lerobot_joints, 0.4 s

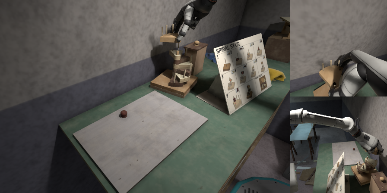R joints 16 21 86 -28 37 54, 785 -202 1131, 36 21 -91, 52 -86 1, 93, tips 21 10 177, 34 124 178, 9 124 178, -15 61 79, -31 60 72. Torso joints 530. Base. Camera 525 635 1349, 38 -73 -56, -89 -46 -1
{"j1.pos": 15.7, "j2.pos": 20.7, "j3.pos": 85.8, "j4.pos": -28.1, "j5.pos": 37.1, "j6.pos": 54.1, "grip.pos": 68, "thumb_x.pos": 20.7, "thumb_y.pos": 9.7, "thumb_z.pos": 176.6, "index_x.pos": 33.8, "index_y.pos": 123.9, "index_z.pos": 178.0, "middle_x.pos": 9.1, "middle_y.pos": 124.2, "middle_z.pos": 177.8, "ring_x.pos": -14.7, "ring_y.pos": 60.6, "ring_z.pos": 79.4, "little_x.pos": -31.4, "little_y.pos": 59.9, "little_z.pos": 72.0, "t1.pos": 530.0, "forward.pos": 0.0, "left.pos": 0.0, "turn_left.pos": 0.0}

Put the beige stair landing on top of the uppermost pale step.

{"j1.pos": 24.2, "j2.pos": 23.7, "j3.pos": 85.9, "j4.pos": 7.4, "j5.pos": 30.2, "j6.pos": 12.5, "grip.pos": 57, "thumb_x.pos": 22.0, "thumb_y.pos": 37.3, "thumb_z.pos": 174.6, "index_x.pos": 32.3, "index_y.pos": 109.6, "index_z.pos": 177.8, "middle_x.pos": 9.0, "middle_y.pos": 110.6, "middle_z.pos": 176.7, "ring_x.pos": -14.9, "ring_y.pos": 60.6, "ring_z.pos": 79.4, "little_x.pos": -30.6, "little_y.pos": 59.3, "little_z.pos": 72.2, "t1.pos": 530.0, "forward.pos": 0.0, "left.pos": 0.2, "turn_left.pos": 0.0}
